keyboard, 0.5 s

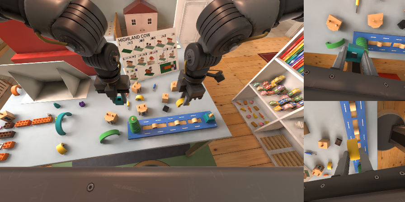R 135 391 279, 0 100 0, 20 0 -98, 24. L -135 391 277, 0 100 0, 100 0 1, 33. Base. Head 0 55. Camera 622, 0 82 57, 100 0 0

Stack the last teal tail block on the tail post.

R> d1 x24 L> d1 r1 x33 B -2 0 -8.5
